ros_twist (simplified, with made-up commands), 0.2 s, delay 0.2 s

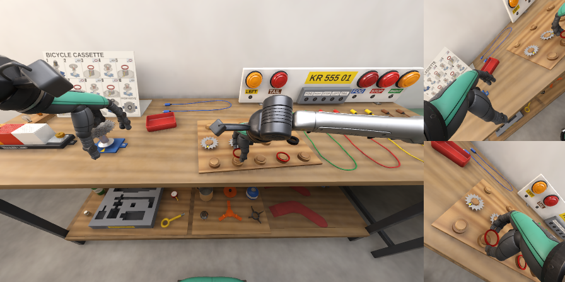R 474 -90 942, 1 -1 -100, 100 9 1, 38, tips 15 19 124, 24 72 125, 6 72 125, -10 41 58, -21 41 53. L 411 239 1056, 2 0 -100, -99 17 -1, 86, tips 15 4 124, 24 -97 125, 6 -97 125, -10 -40 66, -21 -39 59. Base. Head 0 33. Camera 158 0 1273, 74 0 -67, 0 -100 0

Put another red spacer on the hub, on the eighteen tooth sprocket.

right_twist: {linear: {x: 0.046, y: -0.165, z: 0.173}, angular: {x: 0.00, y: 0.00, z: 0.00}}
right_gripper: {position: 0.023}
right_thumb: {thumb_x: 0.000, thumb_y: 0.000, thumb_z: 0.000}
right_index: {index_x: 0.000, index_y: 0.000, index_z: 0.000}
right_middle: {middle_x: 0.000, middle_y: 0.000, middle_z: 0.000}
right_ring: {ring_x: 0.000, ring_y: 0.000, ring_z: 0.000}
right_little: {little_x: 0.000, little_y: 0.000, little_z: 0.000}
left_twist: {linear: {x: 0.047, y: -0.175, z: -0.040}, angular: {x: 0.00, y: 0.00, z: 0.00}}
left_gripper: {position: 0.087}
left_thumb: {thumb_x: 0.000, thumb_y: 0.000, thumb_z: 0.000}
left_index: {index_x: 0.000, index_y: 0.000, index_z: 0.000}
left_middle: {middle_x: 0.000, middle_y: 0.000, middle_z: 0.000}
left_ring: {ring_x: 0.000, ring_y: 0.000, ring_z: 0.000}
left_little: {little_x: 0.000, little_y: 0.000, little_z: 0.000}
cmd_vel: {linear: {x: 0.000, y: 0.000}, angular: {z: 0.00}}
head: {pan: 0.00, tilt: 0.00}
